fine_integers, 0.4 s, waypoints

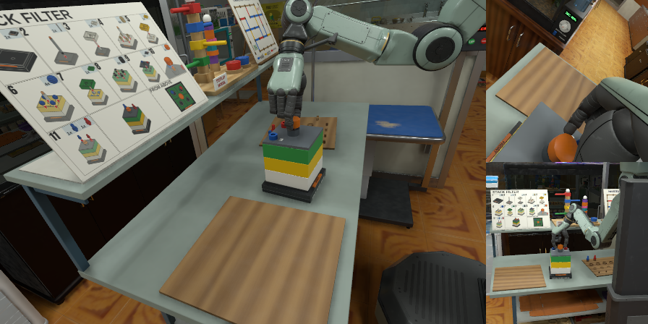R 578 287 217, 1 -9 -100, -8 99 -9, 27, tips 20 24 149, 20 88 150, 8 52 89, -13 48 80. Base. Camera 316 914 494, 50 -70 -50, -85 -52 -12
57825,28657,21678,-1285,31282,-1445,2693,1969,2400,14854,1983,8775,14974,837,5231,8905,-1332,4812,7956,0,0,0

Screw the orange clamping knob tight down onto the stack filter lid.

57811,28657,21685,-6579,30516,-1327,2140,1969,2809,14805,1983,8473,14924,737,5231,9005,-1332,4872,7992,-2,-1,1
